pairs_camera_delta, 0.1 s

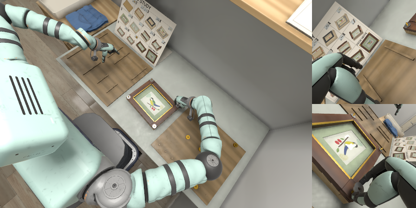R 130 8 871, -9 35 93, -72 -67 18, 9, tips 12 24 104, 13 54 106, 5 36 59. L -257 -268 839, -8 35 93, -80 54 -27, 60, tips 13 10 103, 13 -89 104, 5 -36 62. Base. Camera 871, 8 -35 -93

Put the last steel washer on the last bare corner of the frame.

R: position x=+1 y=+0 z=+1 grip=-9 thumb thumb_x=+0 thumb_y=+5 thumb_z=-1 index index_x=+1 index_y=-6 index_z=-1 middle middle_x=+0 middle_y=+0 middle_z=-1 | L: position x=+0 y=+0 z=+0 grip=+1 thumb thumb_x=+1 thumb_y=+0 thumb_z=+0 index index_x=+0 index_y=+0 index_z=+0 middle middle_x=+0 middle_y=+0 middle_z=+0 | base forward=+0 left=+0 turn_left=+0.0
